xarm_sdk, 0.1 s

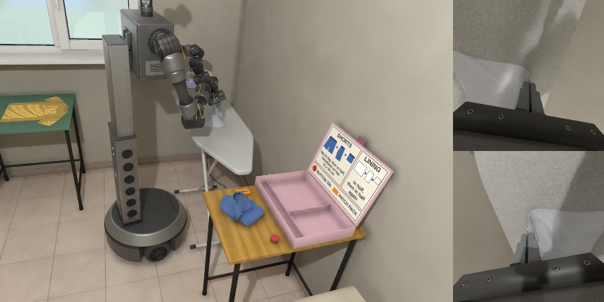R 465 -82 186, 41 4 -91, -90 15 -40, 2. L 517 238 183, 39 -6 -92, 91 -15 40, 2. Base. Camera -417 -1717 1049, 43 73 -53, 89 -45 9
right.set_servo_cartesian([465.3, -82.0, 185.5, -156.0, 5.9, -96.8])
right.set_gripper_position(16)
left.set_servo_cartesian([516.5, 238.4, 183.3, 156.6, -0.2, 80.7])
left.set_gripper_position(14)
base.move(0.0, 0.0, 0.0)

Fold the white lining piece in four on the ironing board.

right.set_servo_cartesian([430.6, -73.7, 183.7, -149.5, 7.3, -95.1])
right.set_gripper_position(0)
left.set_servo_cartesian([482.6, 245.2, 182.5, 149.6, 0.0, 80.7])
left.set_gripper_position(0)
